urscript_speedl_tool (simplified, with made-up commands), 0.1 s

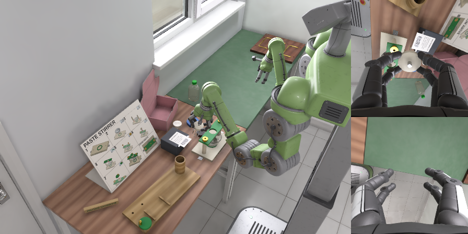R 501 1005 1491, -7 94 33, 28 -30 91, 66, tips 19 -41 147, 18 41 147, -18 41 147, -18 -41 146. L 119 1043 1111, -15 97 20, -93 -21 31, 32, tips 19 24 146, 18 -24 146, -18 -24 146, -18 24 146. Base. Camera 1275, 0 67 75, 100 0 0

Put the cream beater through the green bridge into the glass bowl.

right: speedl(in_tool([0.000, 0.000, 0.000, 0.00, 0.00, 0.00]), a=5)
right: rq_move(121)
right: set_thumb([0.000, 0.000, 0.000])
right: set_index([0.000, 0.000, 0.000])
right: set_middle([0.000, 0.000, 0.000])
right: set_ring([0.000, 0.000, 0.000])
left: speedl(in_tool([-0.205, -0.083, 0.029, 0.31, 0.21, 0.00]), a=5)
left: rq_move(220)
left: set_thumb([0.000, 0.000, 0.000])
left: set_index([0.000, 0.000, 0.000])
left: set_middle([0.000, 0.000, 0.000])
left: set_ring([0.000, 0.000, 0.000])
set_base([0.000, 0.000, 0.00])
